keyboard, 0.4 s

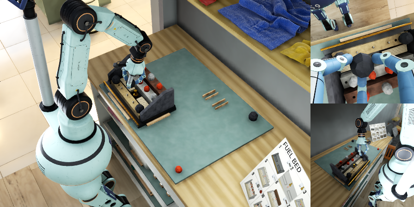R -172 1237 1336, -27 96 7, 23 0 97, 39, tips 0 -28 146, 24 13 146, -24 13 146. Base. Camera 1436, -3 72 69, 100 5 0

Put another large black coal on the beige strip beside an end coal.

> d1 f77 w1 x15
